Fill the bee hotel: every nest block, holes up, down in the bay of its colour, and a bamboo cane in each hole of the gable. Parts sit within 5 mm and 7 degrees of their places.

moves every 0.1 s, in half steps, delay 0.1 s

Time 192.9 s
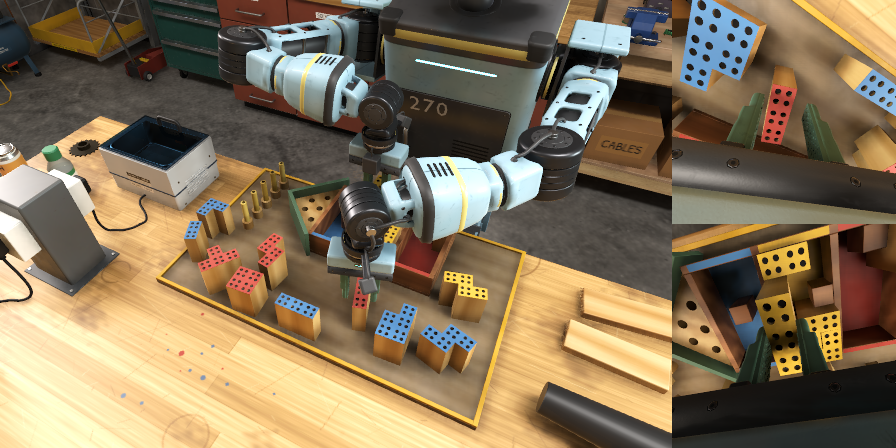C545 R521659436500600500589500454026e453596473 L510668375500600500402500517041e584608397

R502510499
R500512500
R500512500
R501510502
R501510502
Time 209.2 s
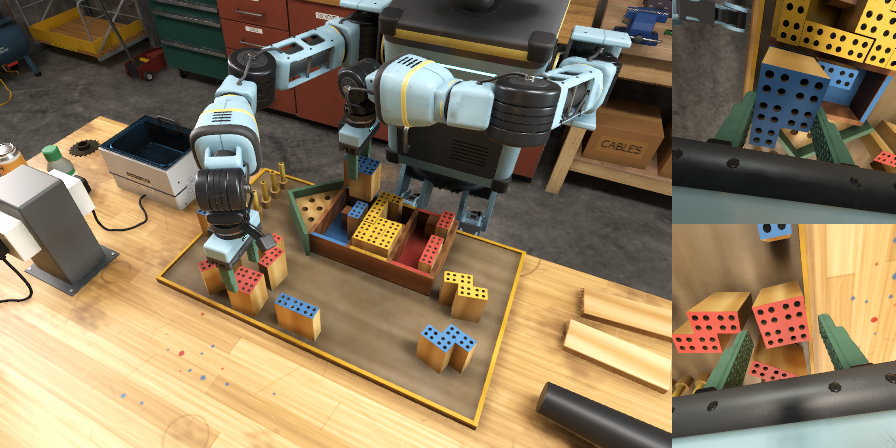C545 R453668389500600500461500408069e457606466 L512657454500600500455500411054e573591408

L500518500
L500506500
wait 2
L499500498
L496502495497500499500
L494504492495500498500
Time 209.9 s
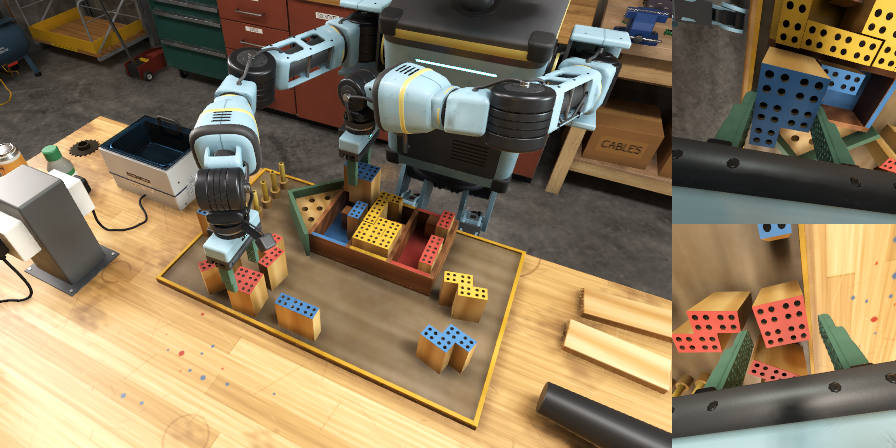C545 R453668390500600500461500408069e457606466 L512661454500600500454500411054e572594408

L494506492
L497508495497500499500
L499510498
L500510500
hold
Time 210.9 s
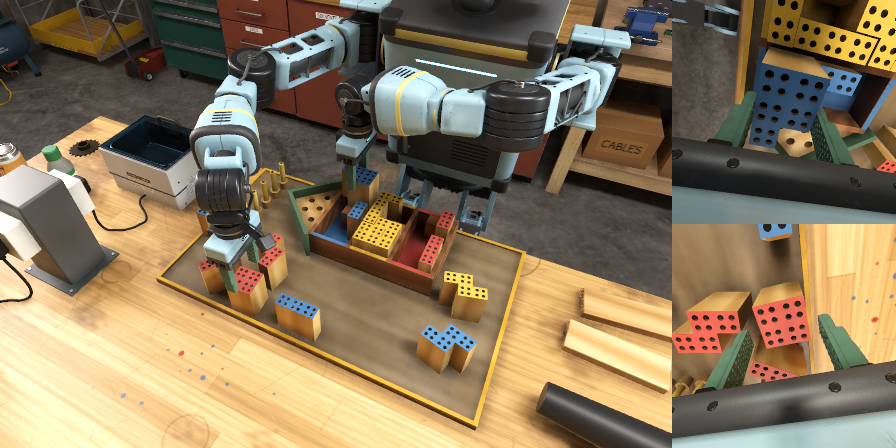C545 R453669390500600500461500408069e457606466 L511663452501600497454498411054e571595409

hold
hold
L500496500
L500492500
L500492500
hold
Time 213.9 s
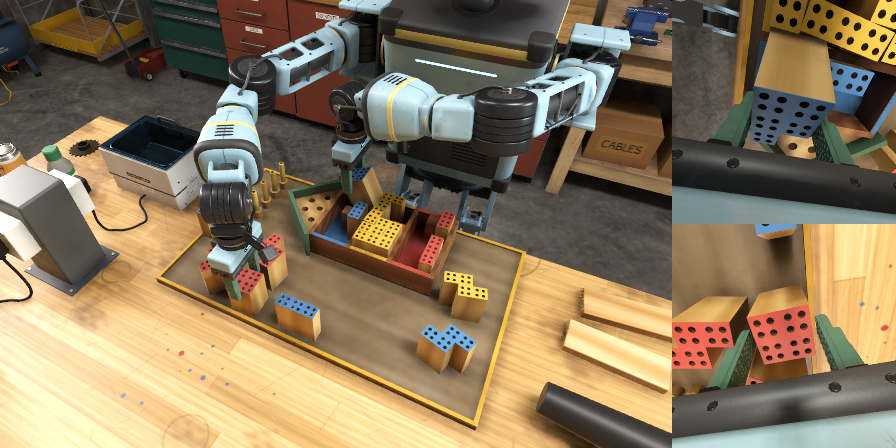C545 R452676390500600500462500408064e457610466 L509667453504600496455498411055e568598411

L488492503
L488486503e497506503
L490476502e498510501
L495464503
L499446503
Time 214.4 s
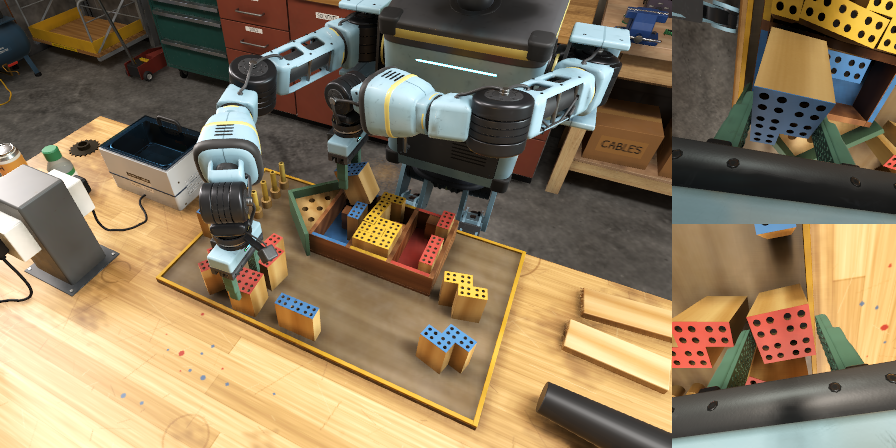C545 R452676390500600500462500408064e457609466 L507663454503600495455497411055e567599412

L501432497
L501450482502500504500
L501478464503500507500
L503494430509500514500
L504498399511500519500
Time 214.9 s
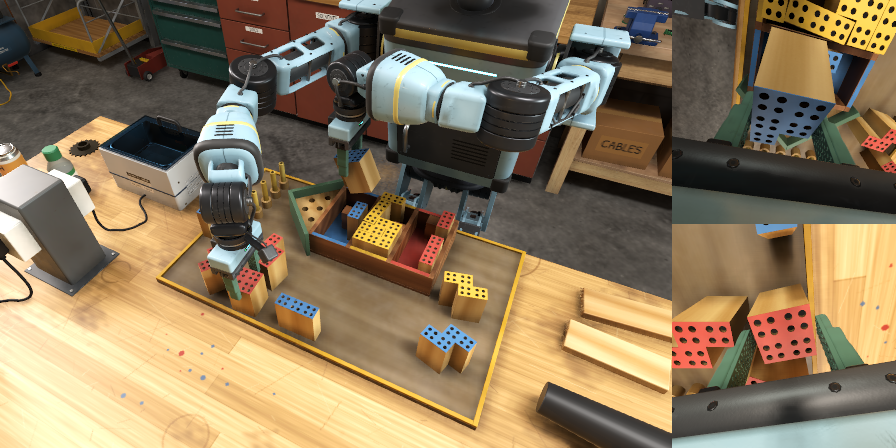C545 R452676390500600500462500408064e457610466 L507652449499600497455497411055e571594410

L504500379513500523500e587522431
L505500372513500523500e590526438
L505498372514500525500e587532446
L505500372514498525500e583538455
L503502377513498523500e571536467
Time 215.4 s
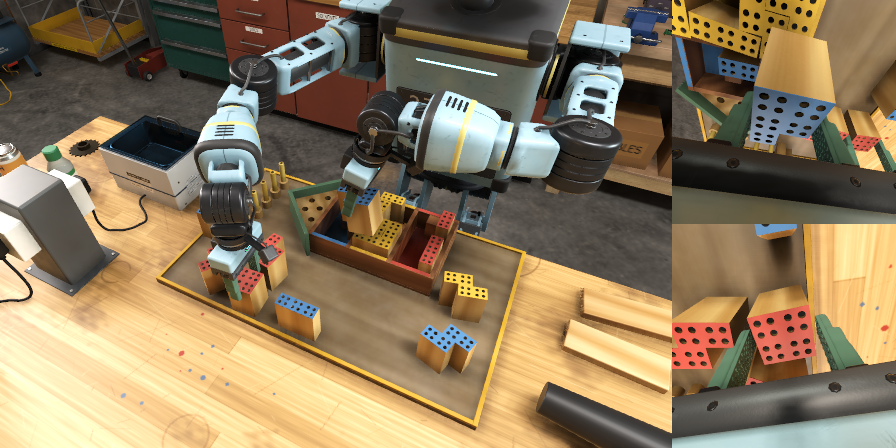C545 R453677390500600500462500408064e457610466 L508651416478597510455499411055e593601393

L504512390512500521500e554538479
L502544424508500516500e536546488
L500576458504500509500e520552495
L500600485e507556501
L500602496e502554504
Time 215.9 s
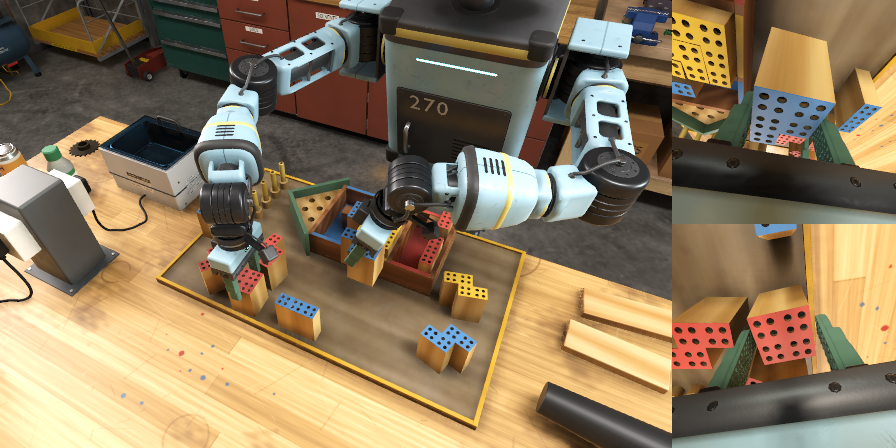C545 R453676390500600500462500408064e457610466 L509663395465592517455500411055e605613388

L500576500e500538504
L501546502
L500516500
L501508502
hold
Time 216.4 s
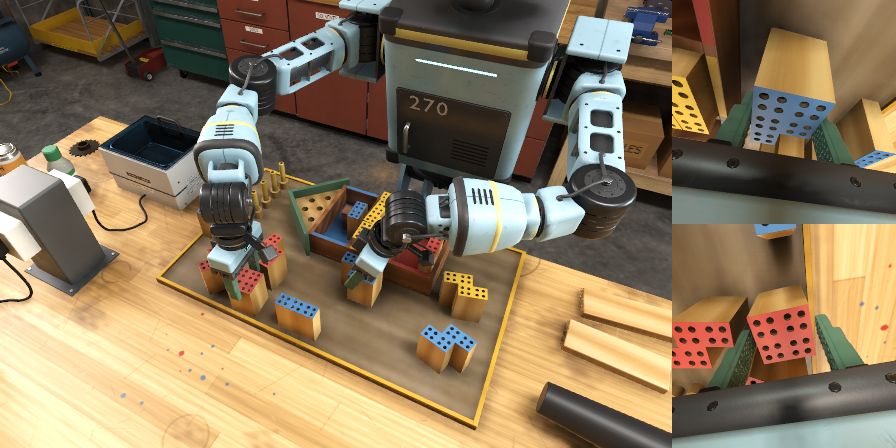C545 R453676390500600500462500408064e457610466 L509678395465592517455499411055e605622389

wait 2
L500502500
L500508500501500502500
L500512500
L500510500
L500510500
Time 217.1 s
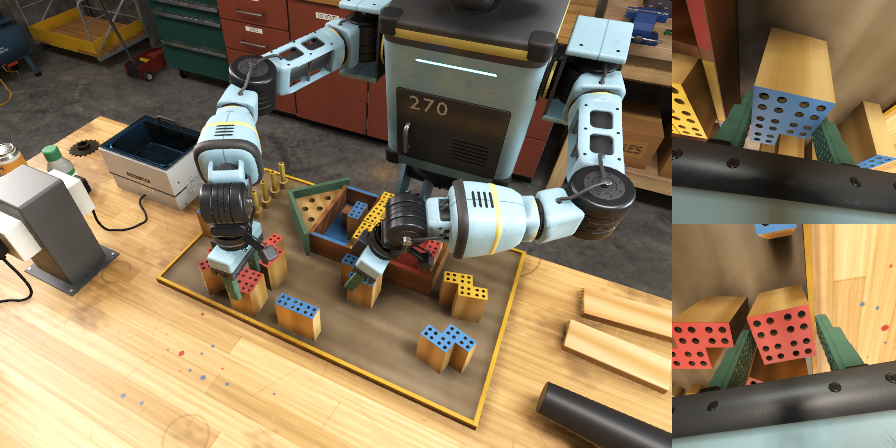C545 R453676390500600500462500408064e457610466 L509680395464592518455499411055e606623389

L500510500
L500500500
hold
hold
hold
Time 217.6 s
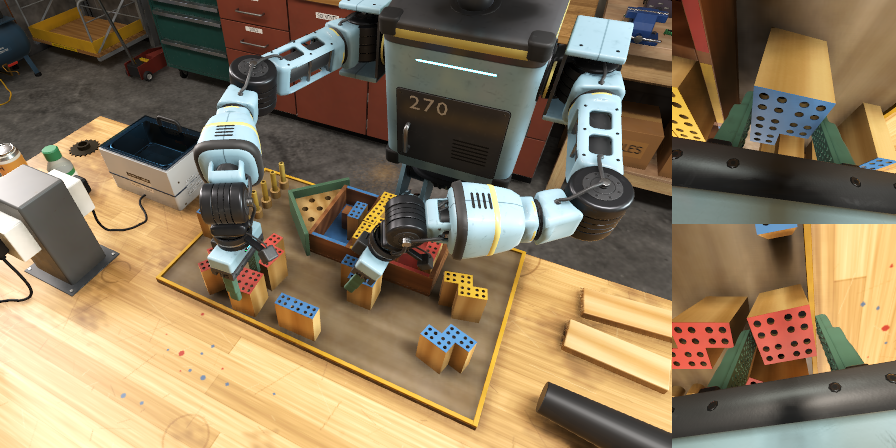C545 R453676390500600500462500408064e457610466 L509680395464592517455499411055e606624389

hold
hold
L500500500500500500514
hold
hold
hold
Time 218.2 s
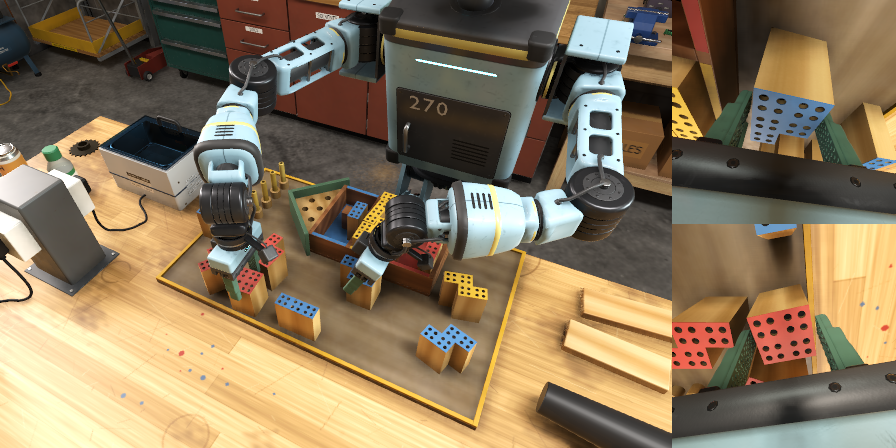C545 R453676390500600500462500408064e457610466 L509680395464592517455499411069e606624389

L500496500
L500484500
L500464500
L499436503500502500500
L502422508498508501500
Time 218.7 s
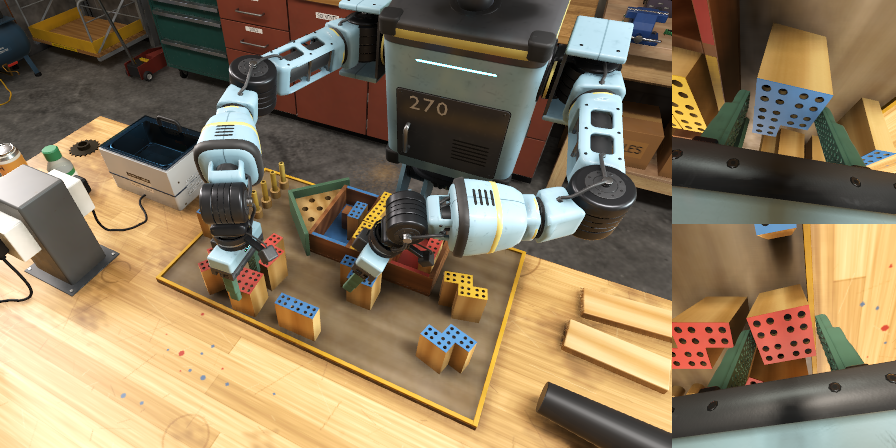C545 R453676390500600500462500408064e457610466 L509676395464592517455499411069e606622388

L509442529495528503500
L518470553489552505472e505482496
L526490576482574504500e501488497
L532498589476588505500e492490502
L535502599474594501500e481490507
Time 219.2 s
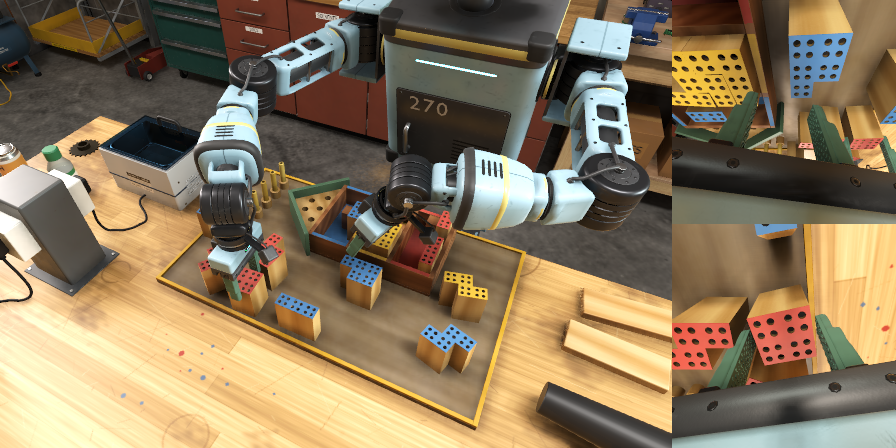C545 R453676390500600500462500408064e457610466 L512664405469592522427491432046e607616387

L536502596472596497500e469482510
L537504593469594495500e456476514
L537506589467592491500e447472518
L534508583468584488500e439472526
L530512570471572489500e441476530
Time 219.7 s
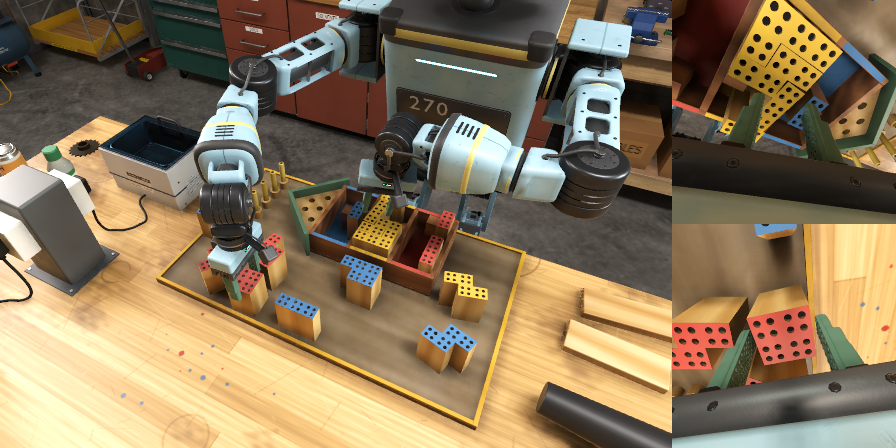C545 R453676390500600500462500408064e457610466 L522665430490599514402488517041e597611390

L519508546481548491500
L511506524490524493500
L503502507497510497500
hold
hold
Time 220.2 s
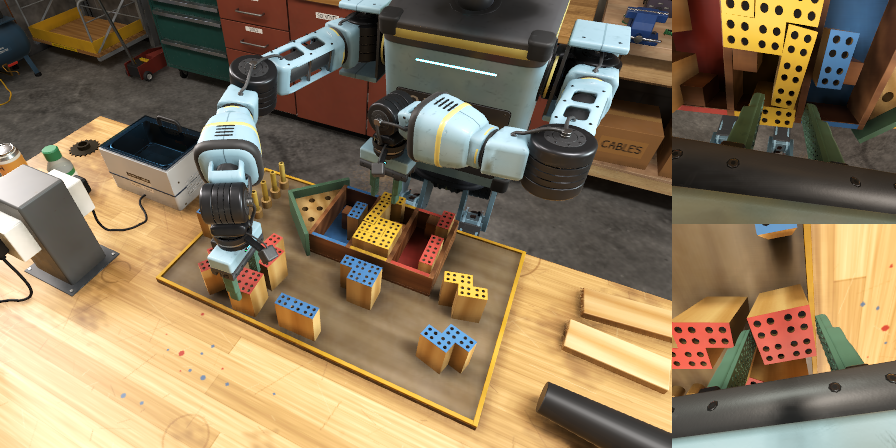C545 R453676390500600500462500408064e457610466 L526667441500600500416500554041e588607395

hold
L500508500
L501516502
L501528502
L499534503
L498534501
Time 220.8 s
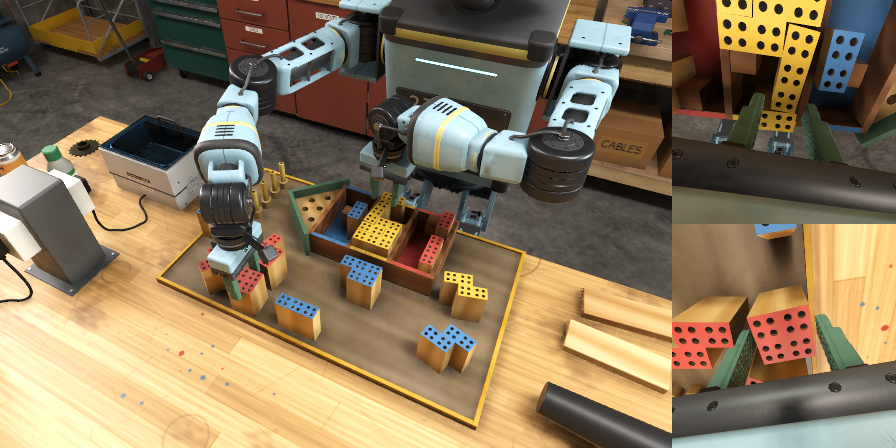C545 R453676390500600500462500408064e457610466 L526670442500600500416500554041e587609395

L500526500500500500495
L500516500
L500508500
hold
hold
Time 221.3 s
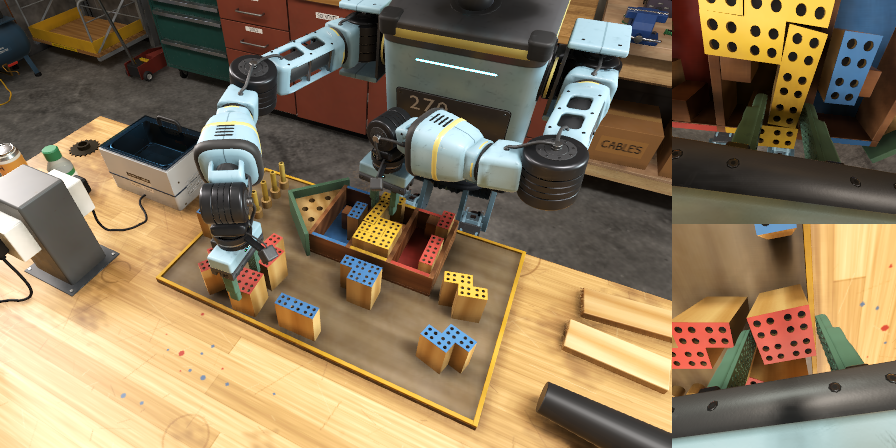C545 R453676390500600500462500408064e457610466 L526676442500600500416500554036e587612396

L500500500500500500479
hold
hold
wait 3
L498500501500496500500
L496500502500494500500
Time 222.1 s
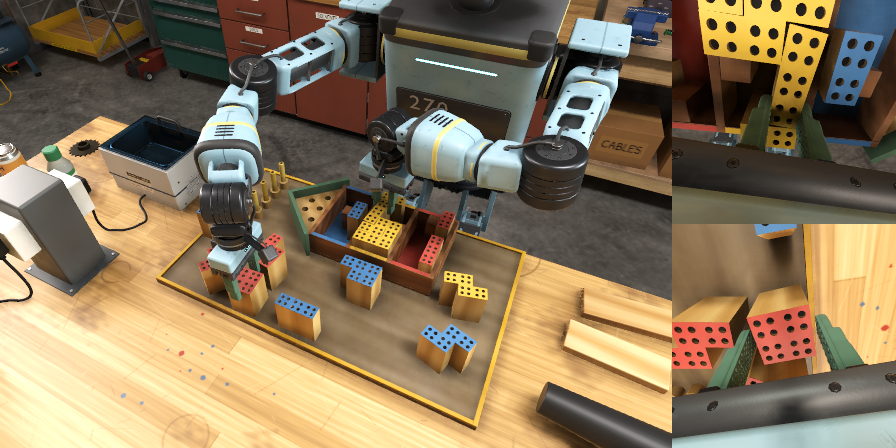C545 R453676390500600500462500408064e457610466 L526676442500600500416500554026e587612396

L495498503500490500500
L493500503500488500500
L495500503500490500500
L496500502500492500500
hold
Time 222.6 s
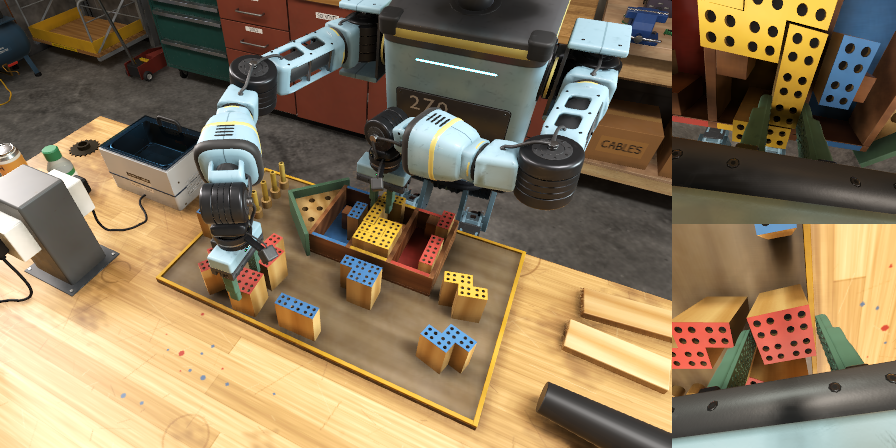C545 R453676390500600500462500408064e457610466 L525676442500600500412500547026e586613396

L498500501
hold
hold
L500500500500500500510
L500500500500500500507
hold
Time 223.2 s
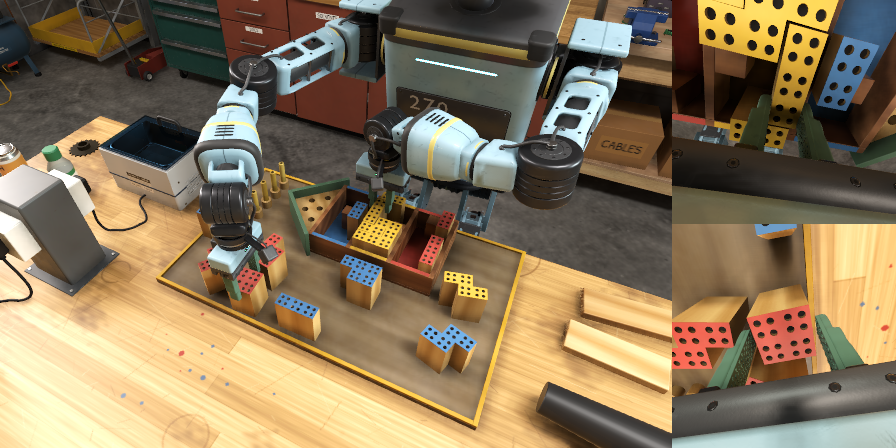C545 R453676390500600500462500408064e457610466 L525676442500600500411500545034e585613397

hold
L500498500500500500536
L500490500
L500480500
L499468498
L502462499
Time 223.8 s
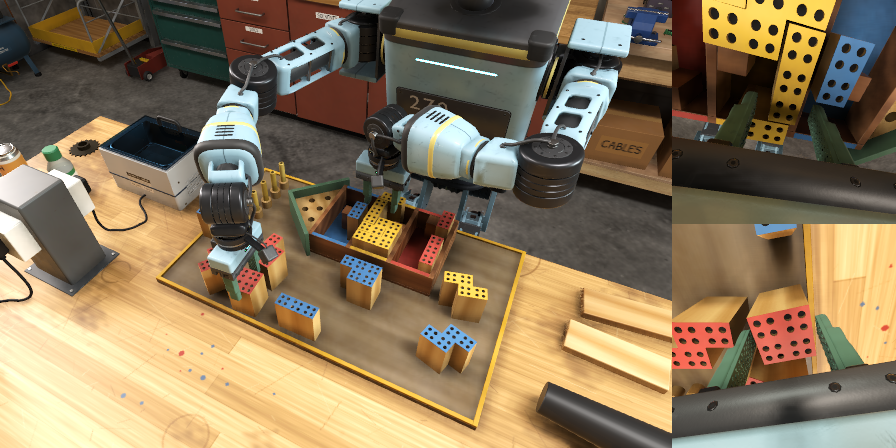C545 R453676390500600500462500408064e457610466 L525674443500600500411500545061e586612396

L508474503e505478496
L515490508
L526500514500500500500
L534500517
L529500515
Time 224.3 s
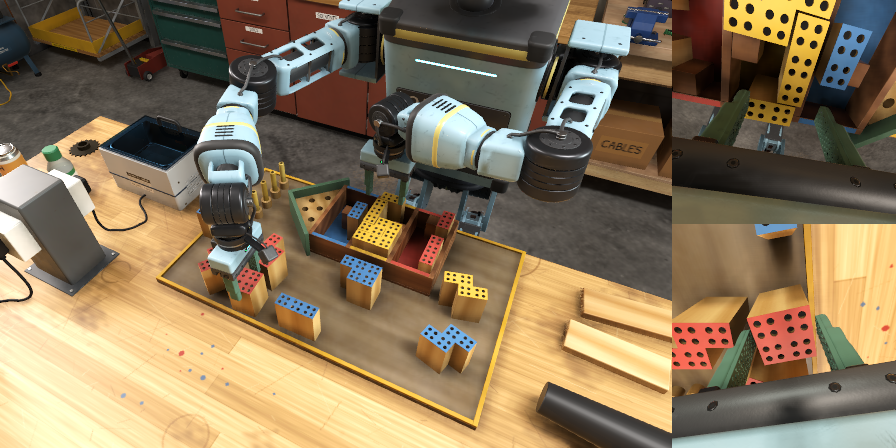C545 R453676390500600500462500408064e457610466 L528669444500600500411500545069e587608395

L518500509
L506500504
hold
L500500500
hold
L500502500
L500506500
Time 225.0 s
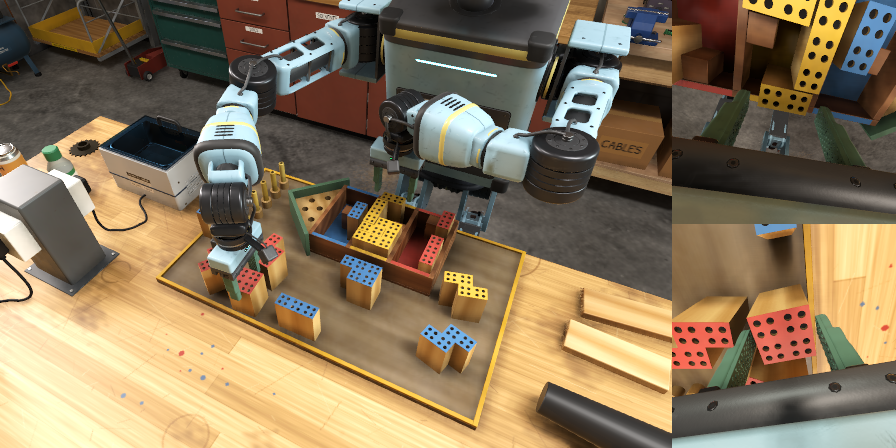C545 R453676390500600500462500408064e457610466 L532669446500600500411500545069e588608395

L500514500
L500522500
L500528500
L500526500
L500520500500500500495
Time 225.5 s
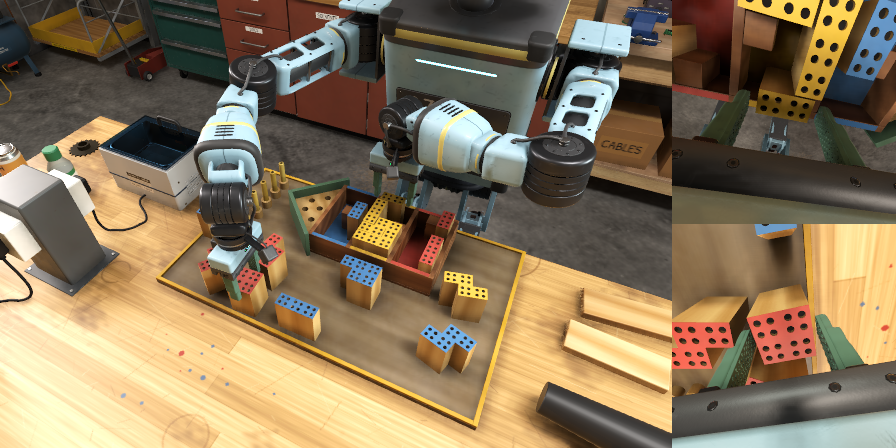C545 R453676390500600500462500408064e457610466 L532673446500600500411500545069e588610395

L500512500
L500506500
L500502500
hold
L500500500500500500479
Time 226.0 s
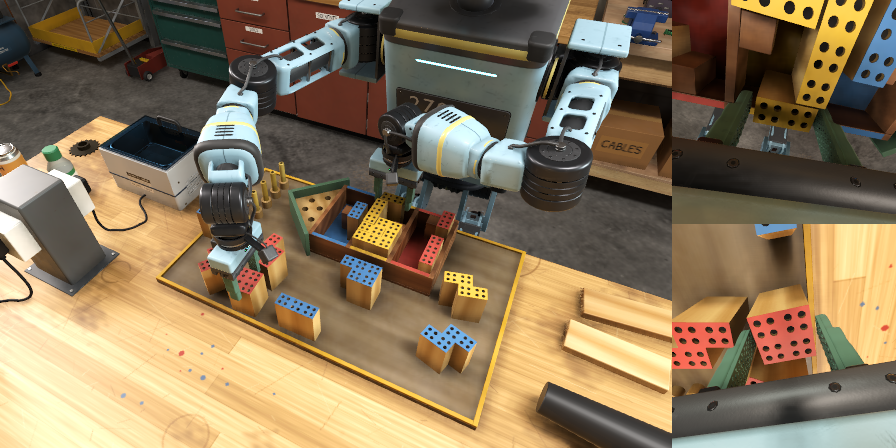C545 R453676390500600500462500408064e457610466 L532676446500600500411500545064e588612395

hold
hold
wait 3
L498500501
hold
L496500502
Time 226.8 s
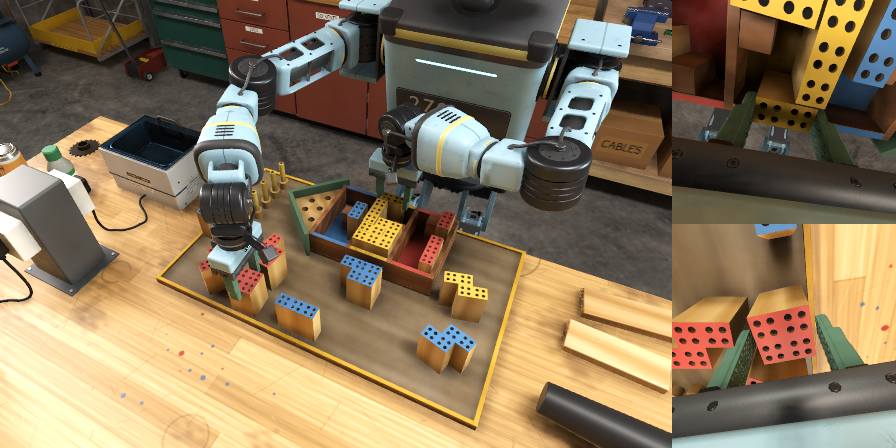C545 R453676390500600500462500408064e457610466 L532676446500600500411500545054e588612395

L495500503
L495500503
L495500503
hold
hold
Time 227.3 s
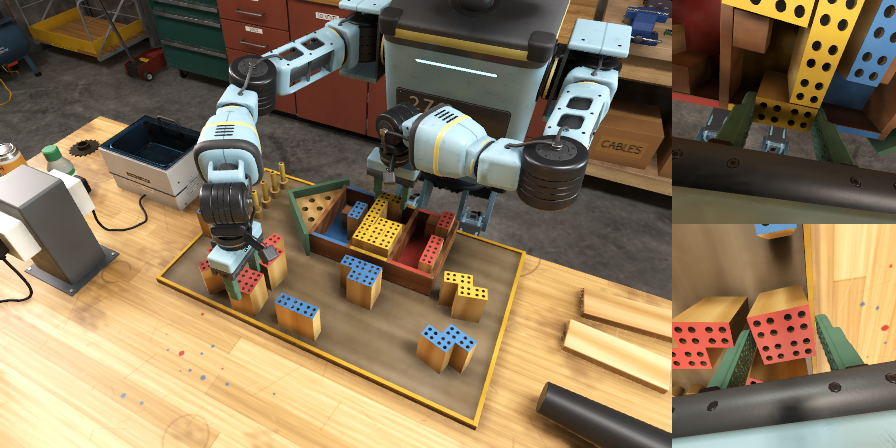C545 R453676390500600500462500408064e457610466 L531676447500600500411500545054e587612395

hold
L500500500500500500510
L500500500500500500507
hold
hold
L500494500
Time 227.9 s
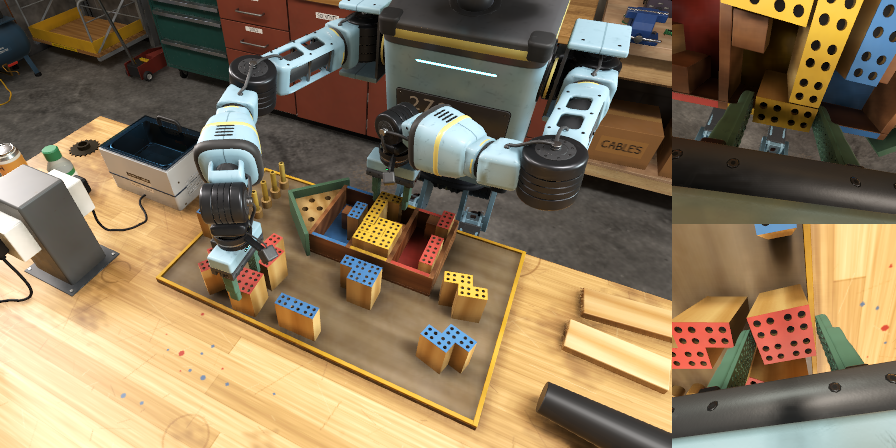C545 R453676390500600500462500408064e457610466 L531676447500600500411500545061e587612396

L500482500
L500466500
L501452497500498500500
L495458485500488500500
L486480465500470500500
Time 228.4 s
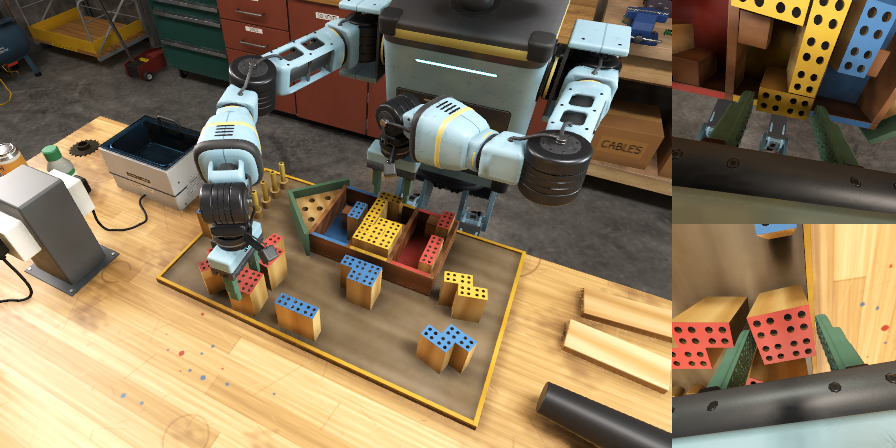C545 R453676390500600500462500408064e457610466 L531669447500600500411500545061e587609395

L475496437500446500508e518492492
L463500411500426500500e520494491
L458500396499412498500e516498492
L458502391499406498500e510502493
L456502390500406500500e503502497
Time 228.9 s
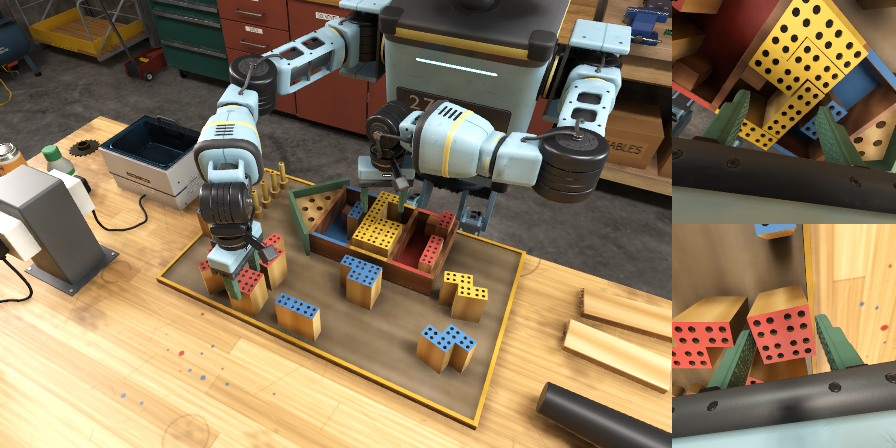C545 R453676390500600500462500408064e457610466 L523667428500600500400500492069e591607393

L456502390500406500500e495502503
L458504396500412500500
L463510405498420501500
L471512428497438499500
L482506457500462500500
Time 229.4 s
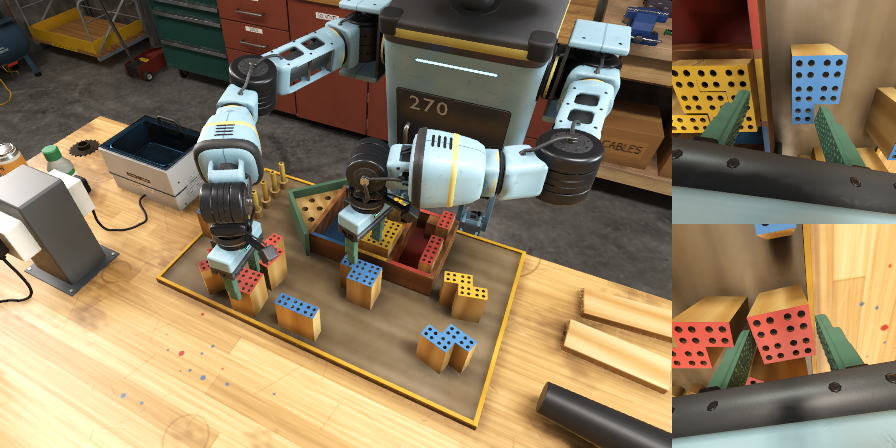C545 R453676390500600500462500408064e457610466 L513668400500600501439501421069e590608394

L492502482500484500500
L497500495498494501500
L498500501
hold
hold
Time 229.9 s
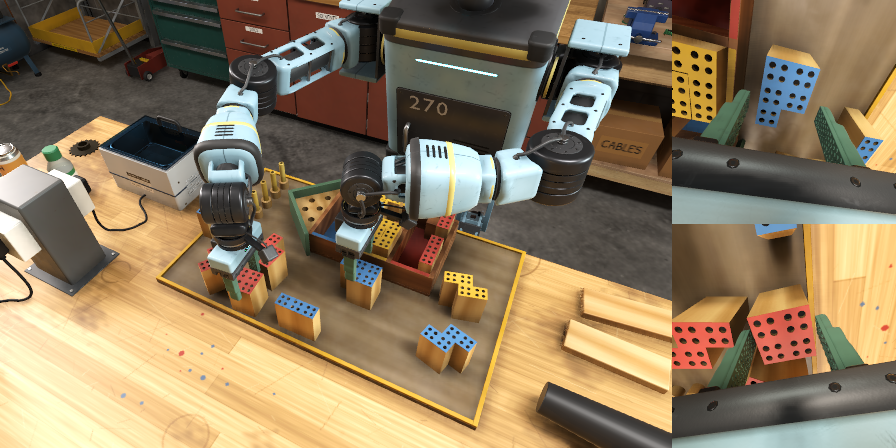C545 R453676390500600500462500408064e457610466 L511668394500600500456500410069e587609395

hold
L498508501
L499518503
L499530503
L500534500
L500534500e498512501
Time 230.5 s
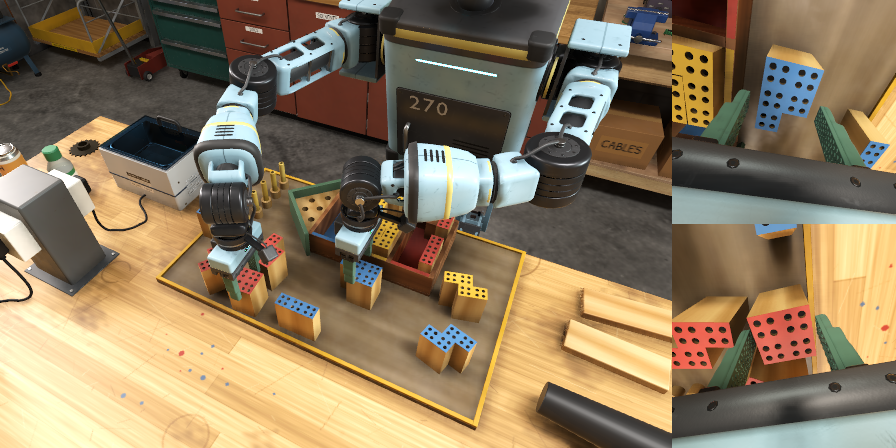C545 R453676390500600500462500408064e457610466 L510672395500600500455500411069e587611396

L500526500500500500495
L500514500
L500506500
L500504500
hold
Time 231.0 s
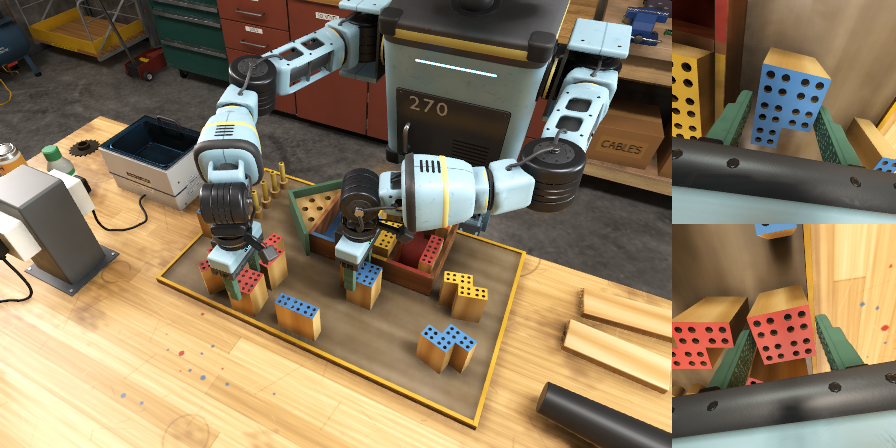C545 R453676390500600500462500408064e457610466 L510678395500600500455500411064e587614396

hold
L500500500500500500479
hold
hold
hold
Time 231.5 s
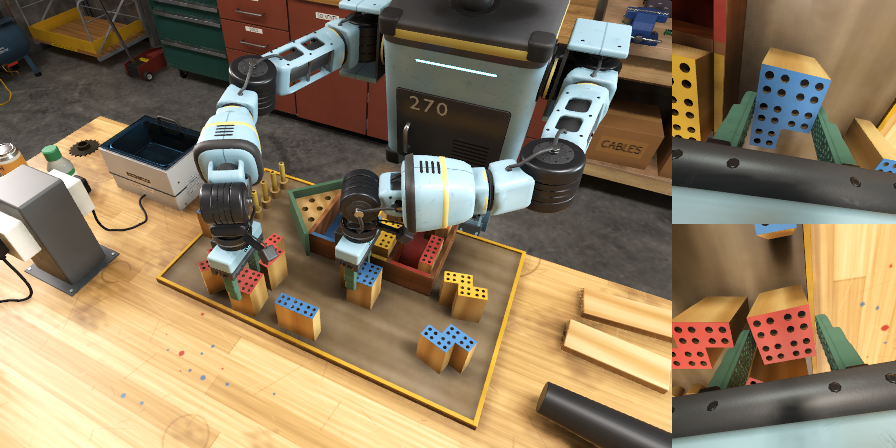C545 R453676390500600500462500408064e457610466 L510678394500600500455500411055e587614396

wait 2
L500486500
L500468500
L499434498
L500406500
L500400504e503444501
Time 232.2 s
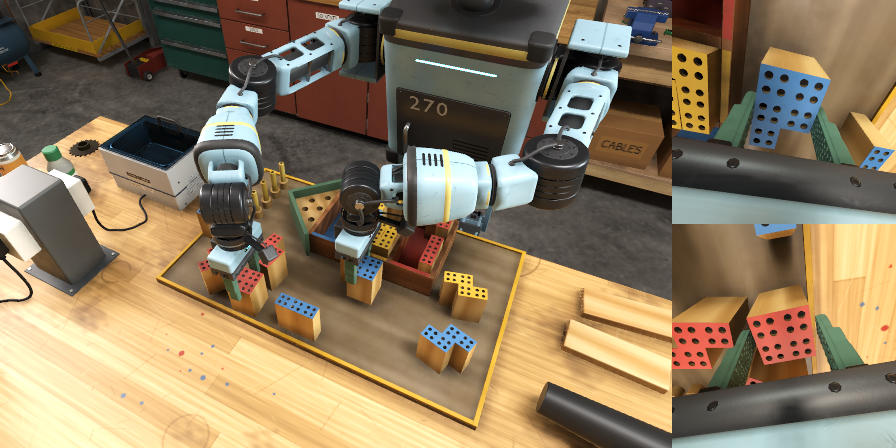C545 R453676390500600500462500408064e457610466 L510671394500600500455500411054e587611395

L501414513e500448504
L501446541e500468504
L501474574e495484504
L502494605e490492507
L502496623e481492511
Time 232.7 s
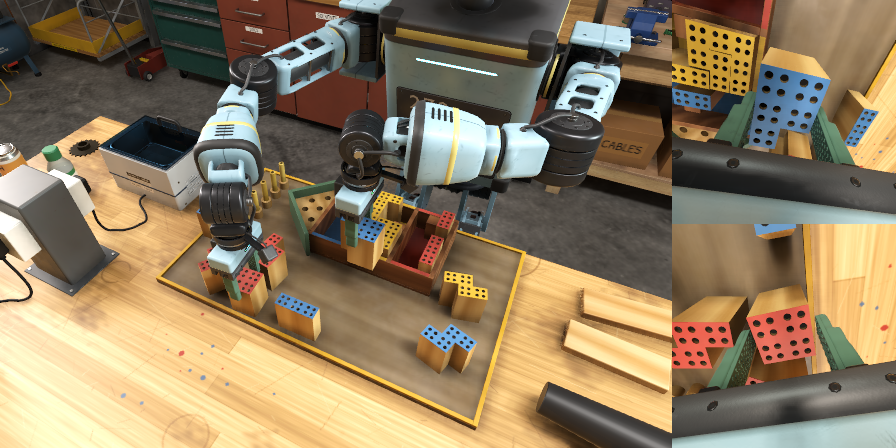C545 R453676390500600500462500408064e457610466 L510653403500600500455500411054e587600396

L503498631502502499500e472492520
L504500633e465494525
L505496630e460492532
L504500624e456496534
L503500598e462494531
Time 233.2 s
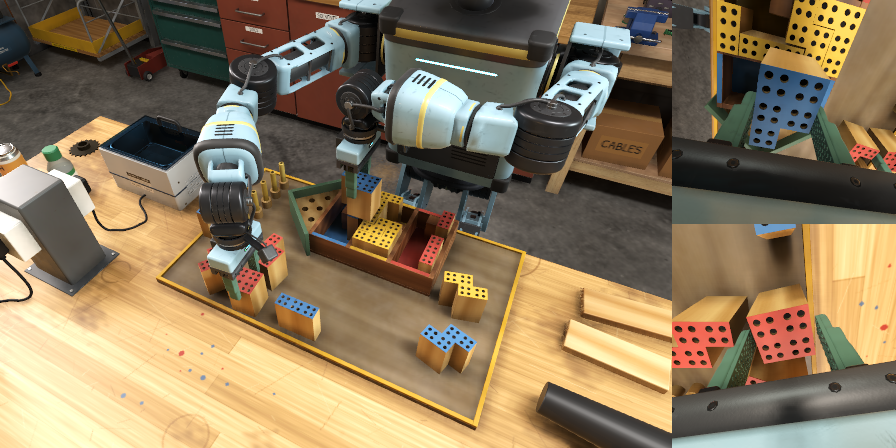C545 R453676390500600500462500408064e457610466 L511652437500600500454500411054e579598402

L501504568
L502516537
L501532513
L501536502
L500530500
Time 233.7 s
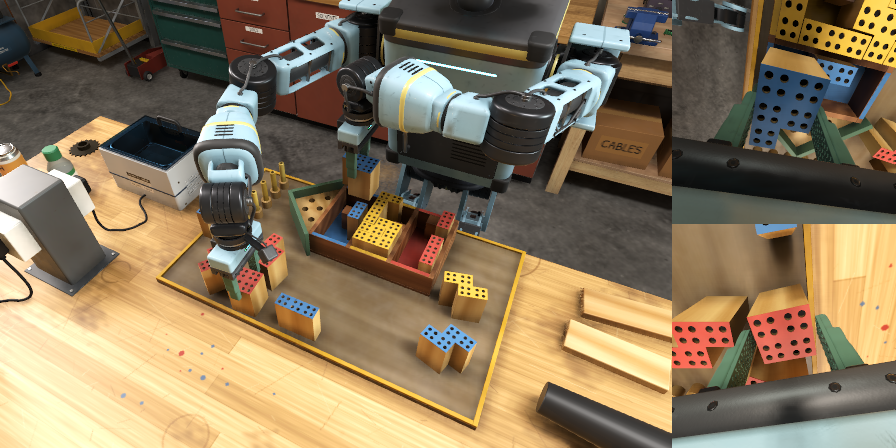C545 R453676390500600500462500408064e457610466 L511656454500600500454500411054e573599407

L500516500
L500506500
hold
hold
L499502498
L498506496
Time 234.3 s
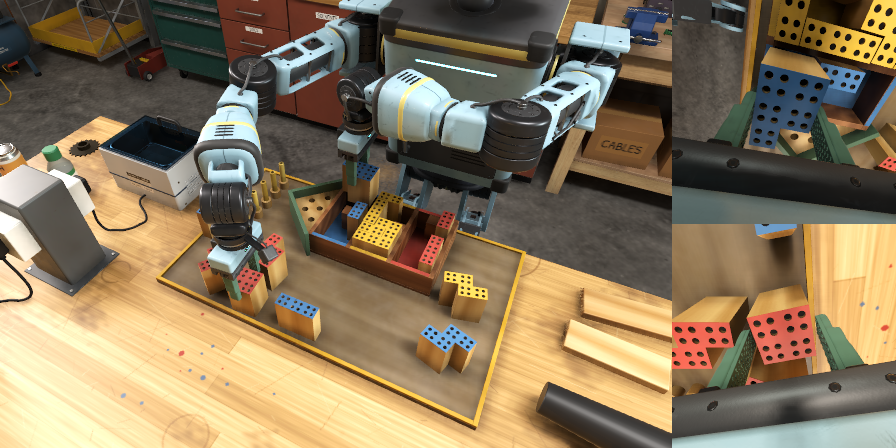C545 R453676390500600500462500408064e457610466 L511660454500600500454500411054e572602407

L497508495
L496508495
L497508497
L500510500
L500508500
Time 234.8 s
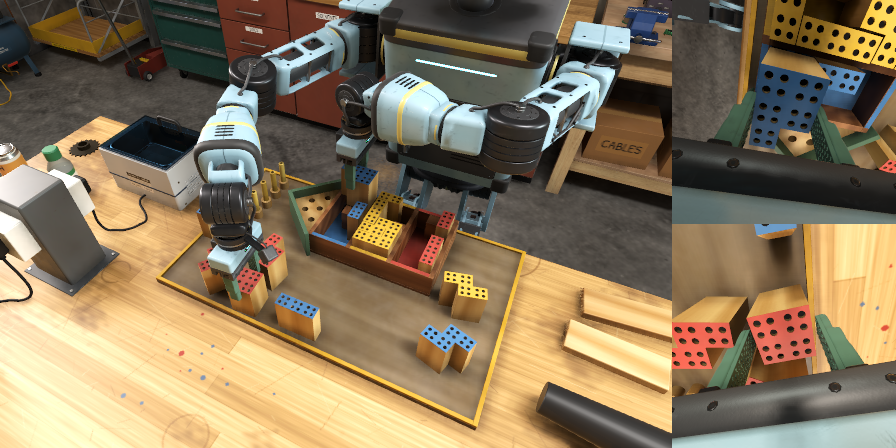C545 R453676390500600500462500408064e457610466 L511663453500600500454500411054e572603407

L500504500
hold
L500500500
hold
L500504500
R500502500 L500512500
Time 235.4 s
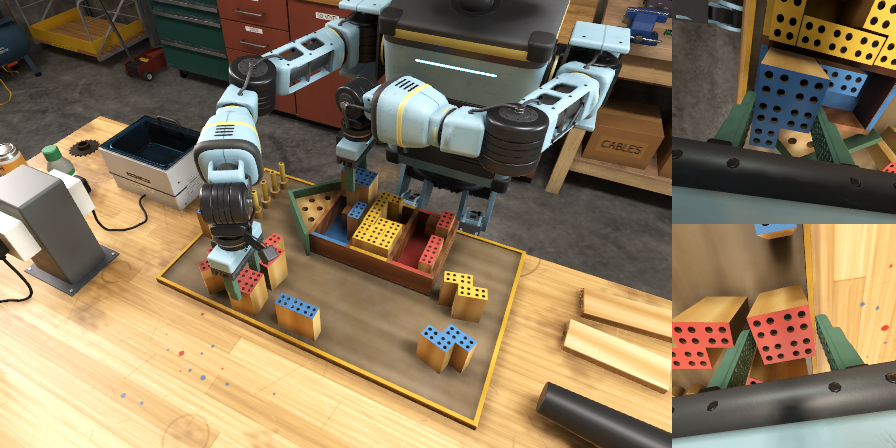C545 R453676390500600500462500408064e457610466 L511664453500600500454500411054e572604407

R500504500 L500524500
R499506498 L500540500
R499506498 L500546500
R500506500 L503542501
R500504500500500500495 L501530502e499510503
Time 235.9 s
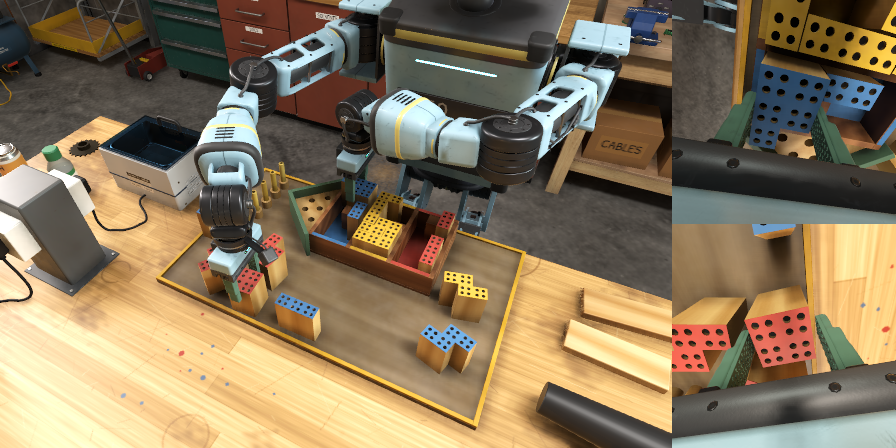C545 R452677390500600500462500408064e457610466 L511673452500600500454500411054e572608407

L500518500
L500506500
hold
hold
R500500500500500500484 L500500500500500500510
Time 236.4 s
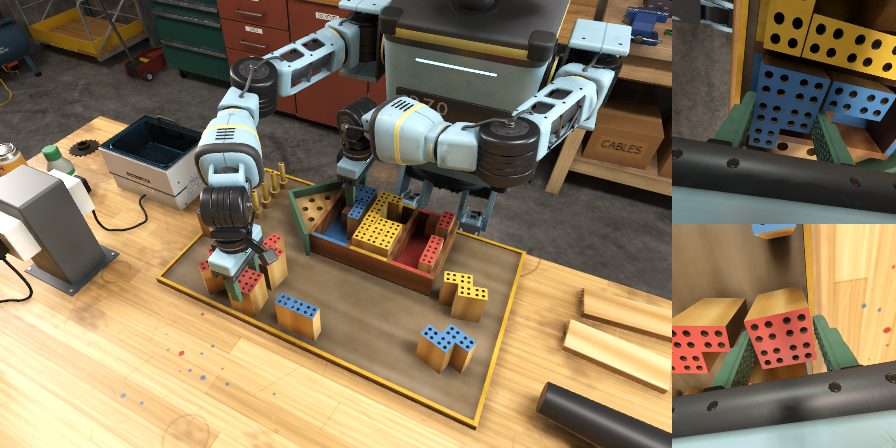C545 R452678390500600500462500408059e458611466 L511676453500600500454500411054e572610407

L500500500500500500506
hold
hold
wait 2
R500494500 L500486500
R500488500 L499468498
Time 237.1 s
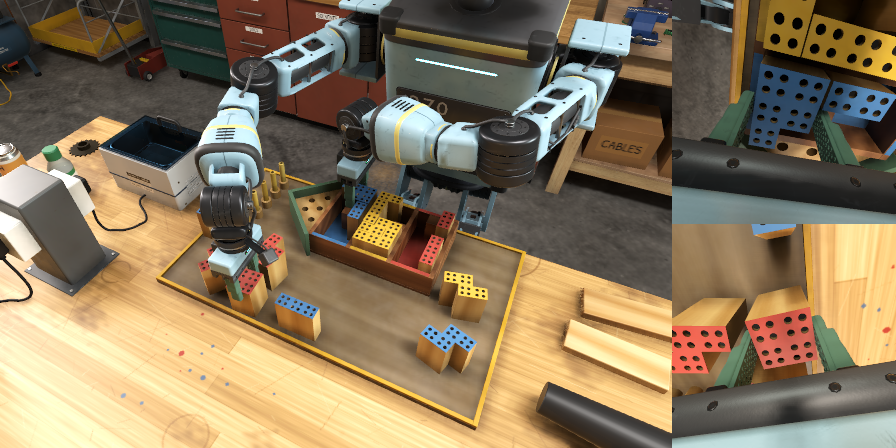C545 R452678390500600500462500408055e457611466 L511676453500600500454500411060e572610407

R500484500 L500444496
R501484502 L504432489500498500500
R500478500 L513450465500488500500
R500470500 L523478434500478500509
R501462497 L532496403500466500500e563490451
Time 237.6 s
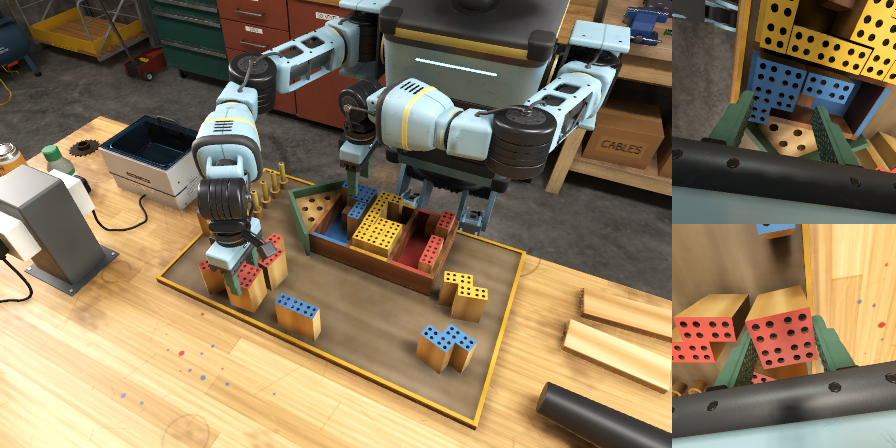C545 R452673390500600500462500408055e457609466 L512663447500600500460500408062e575604405

R501458497 L540500382500458500500e575492448
R500454500 L544500372501456497500e583498451
R501450502 L543500370499456498500e580500459
R505438502 L541500371500456500500e577500466
R518432505501502502500 L542502372500456500500e572502471
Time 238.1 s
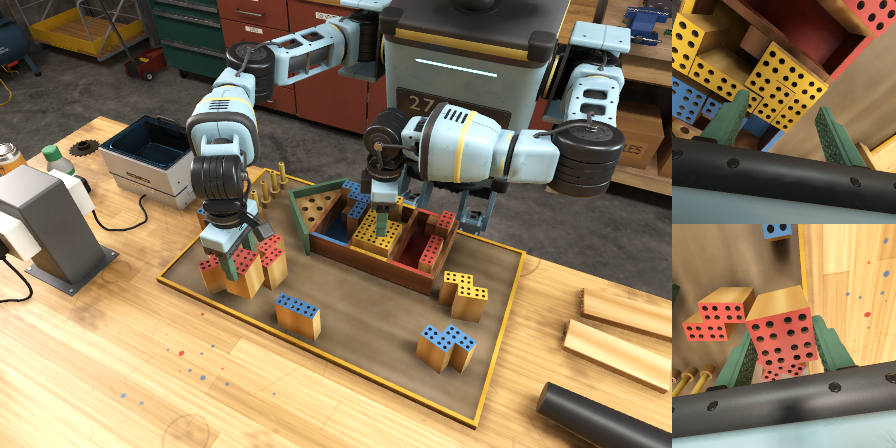C545 R453661390500600500462500408055e457603467 L524663415500600500497500400069e594602392

R551446510 L542500372499456498500e565500479
R586482520502502499500 L544502372499456498500e556504483
R611496526 L541500371500456500500e550502488
R626500530502504499500 L543502370500456500500
R635498530500504500500 L543500370497456499500
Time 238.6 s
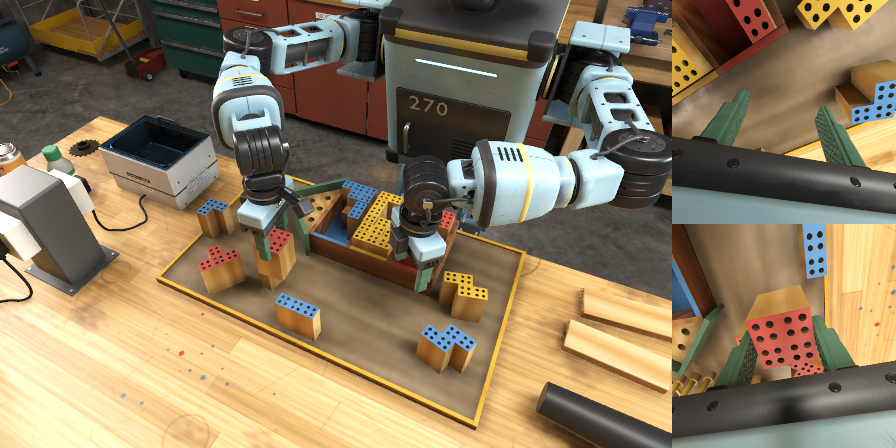C545 R473652394499600500460500408055e456596469 L536663380500600501538501408069e611603386

R635500530499504498500 L543502374497456499500
R635500530501504497500 L539500380498458501500
R632500529501504497500e536484468 L534500394500464500500
R634500528502504499500 L524500427499476498500
R632500529 L511500462497486499500
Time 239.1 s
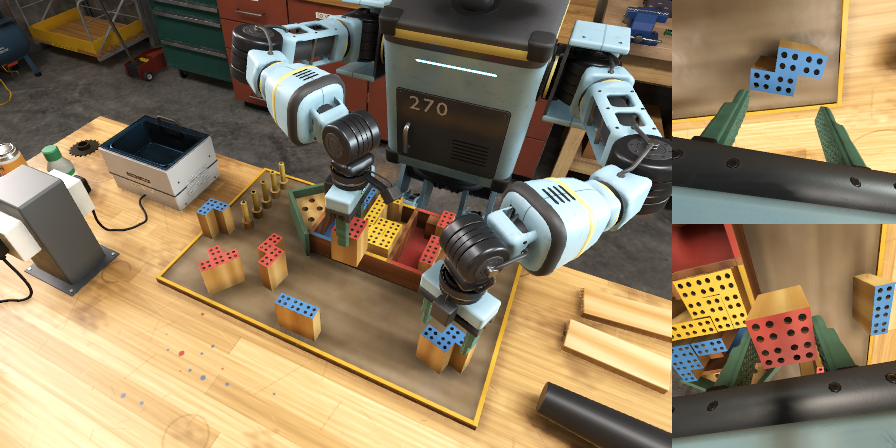C545 R509652402500600500456500410055e461592464 L547663349500600501569501428069e615605385

R625502528500502500500 L502498486
R608508525499504498500
R574508516
R539504508
R514500502500500500500
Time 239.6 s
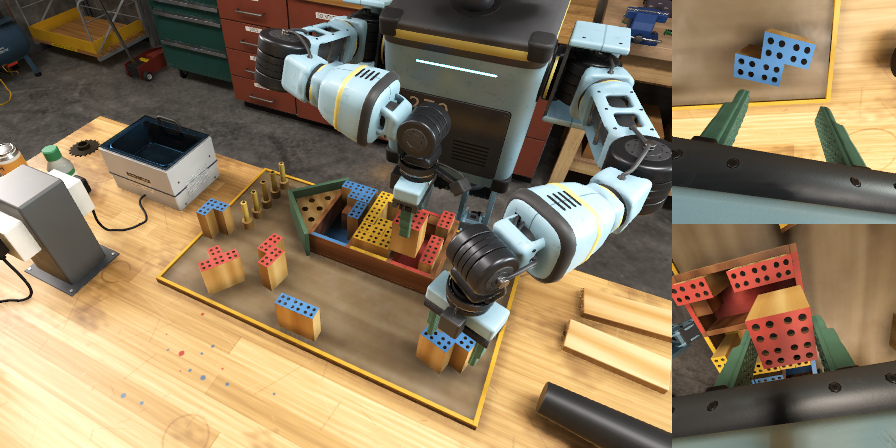C545 R536654408500600500454500411055e475591455 L548663346500600500572500431069e614606385

hold
hold
hold
R498502501
R499506503
R500510504
